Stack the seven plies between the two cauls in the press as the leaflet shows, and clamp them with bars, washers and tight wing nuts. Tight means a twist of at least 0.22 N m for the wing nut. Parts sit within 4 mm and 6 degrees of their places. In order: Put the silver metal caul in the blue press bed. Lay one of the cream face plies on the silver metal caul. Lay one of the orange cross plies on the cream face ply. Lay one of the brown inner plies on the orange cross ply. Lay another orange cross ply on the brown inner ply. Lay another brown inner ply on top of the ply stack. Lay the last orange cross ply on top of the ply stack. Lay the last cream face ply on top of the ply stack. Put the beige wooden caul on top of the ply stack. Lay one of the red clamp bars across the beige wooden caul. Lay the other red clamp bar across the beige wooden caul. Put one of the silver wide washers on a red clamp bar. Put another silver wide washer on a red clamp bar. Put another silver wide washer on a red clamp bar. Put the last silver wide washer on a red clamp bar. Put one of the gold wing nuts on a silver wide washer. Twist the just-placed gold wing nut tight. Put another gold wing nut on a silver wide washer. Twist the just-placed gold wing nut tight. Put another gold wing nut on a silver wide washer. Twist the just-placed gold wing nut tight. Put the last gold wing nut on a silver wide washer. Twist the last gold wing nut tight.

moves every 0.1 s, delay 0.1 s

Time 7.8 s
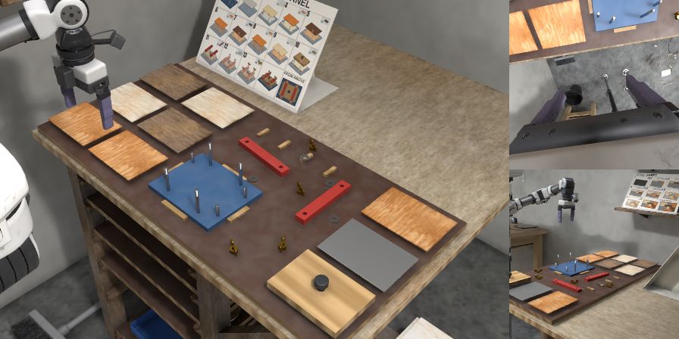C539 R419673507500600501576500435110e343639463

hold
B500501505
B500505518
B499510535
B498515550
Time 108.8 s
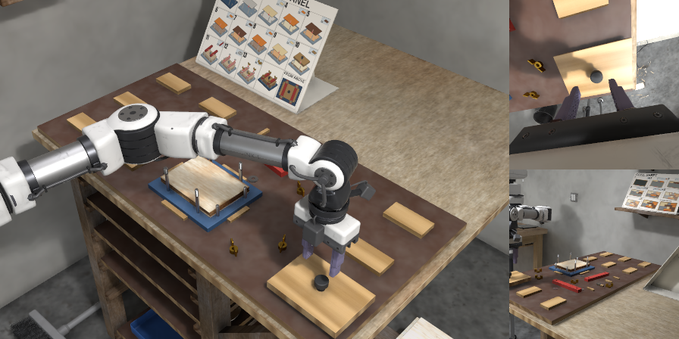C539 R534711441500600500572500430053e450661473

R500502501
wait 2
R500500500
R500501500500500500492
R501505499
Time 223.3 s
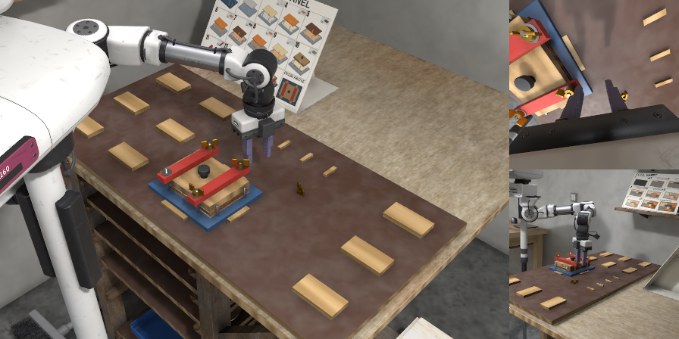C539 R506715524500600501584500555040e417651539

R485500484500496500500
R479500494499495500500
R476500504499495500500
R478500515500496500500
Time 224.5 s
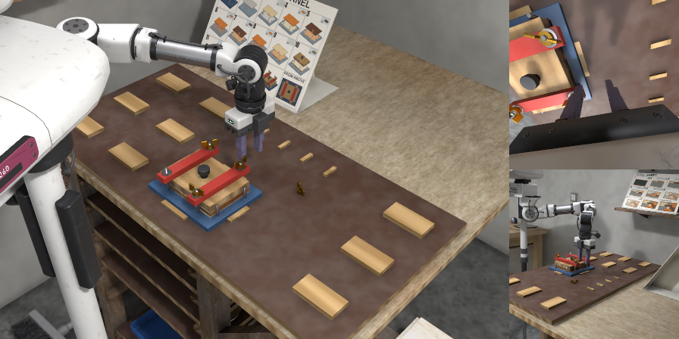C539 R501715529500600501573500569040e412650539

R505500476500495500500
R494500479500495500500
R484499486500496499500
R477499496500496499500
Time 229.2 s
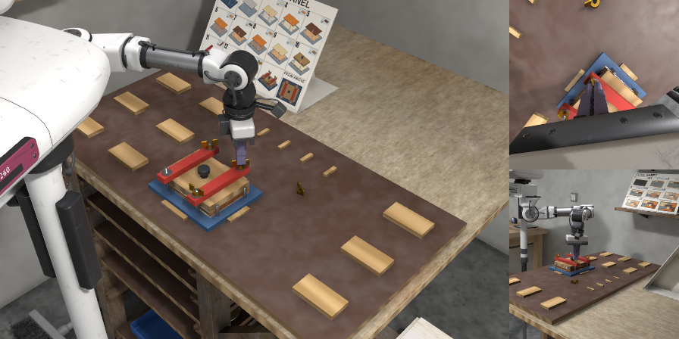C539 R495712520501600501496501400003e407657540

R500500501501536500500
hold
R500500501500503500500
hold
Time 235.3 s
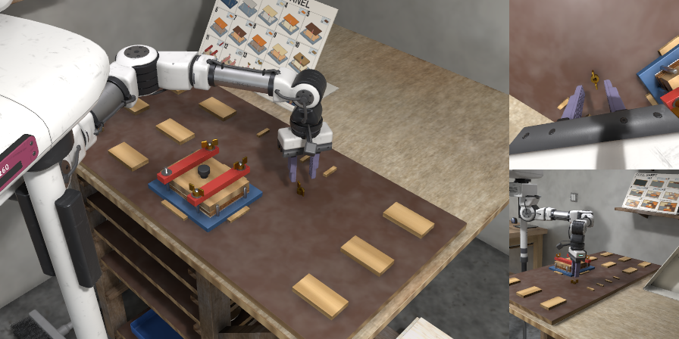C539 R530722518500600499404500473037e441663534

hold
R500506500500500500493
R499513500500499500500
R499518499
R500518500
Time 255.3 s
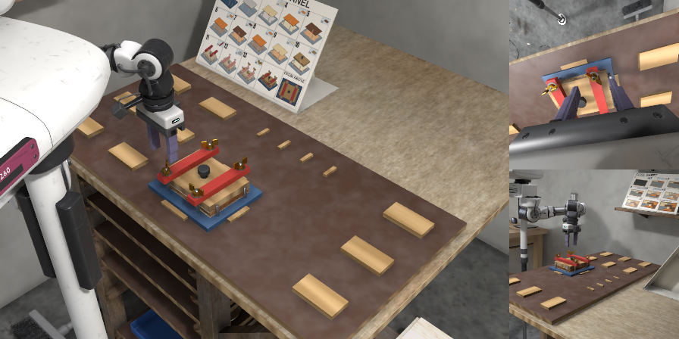C539 R453701515500600501432499573060e365658529

R500464500e500468494
R500477500e501483496
R500490501
hold
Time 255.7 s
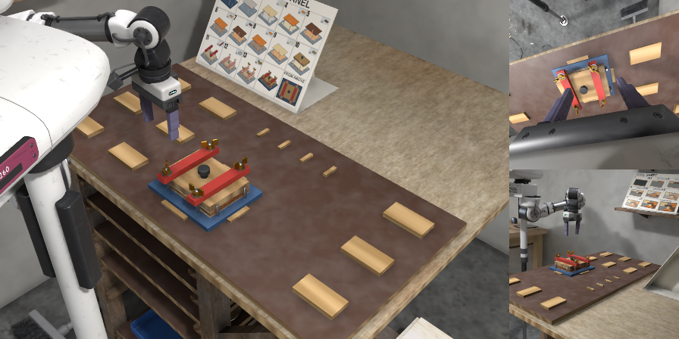C539 R453686515500600501432499573080e365644527

hold
R500500500
hold
hold
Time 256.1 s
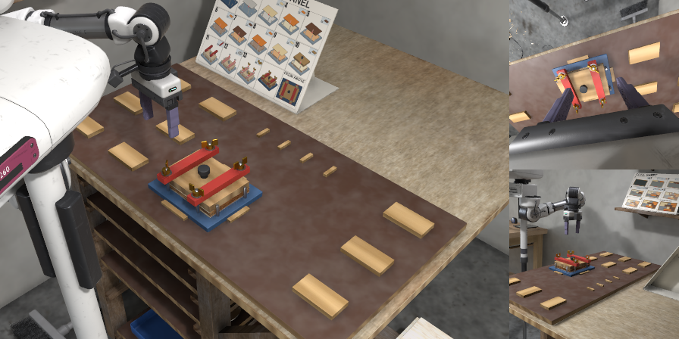C539 R453685515500600501432499573080e365644527

hold
hold
hold
hold
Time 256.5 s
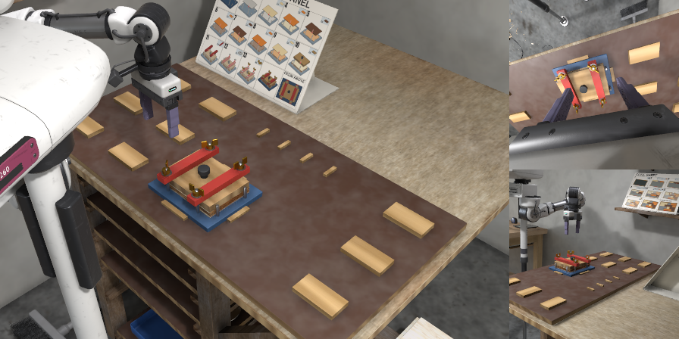C539 R453685515500600501432499573080e365644527

done
